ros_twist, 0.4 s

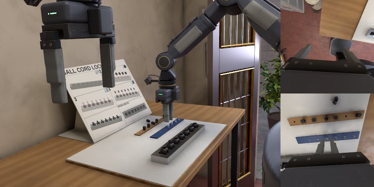R 536 -288 52, 0 0 -100, -9 -100 0, 19. L 417 341 297, 0 0 -100, 0 -100 0, 110. Camera 151 675 369, 45 -87 -20, -89 -45 -5

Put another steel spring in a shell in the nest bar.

right_twist: {linear: {x: 0.000, y: 0.000, z: -0.033}, angular: {x: 0.00, y: 0.00, z: 0.00}}
right_gripper: {position: 0.019}
left_twist: {linear: {x: 0.000, y: 0.000, z: 0.000}, angular: {x: 0.00, y: 0.00, z: 0.00}}
left_gripper: {position: 0.110}
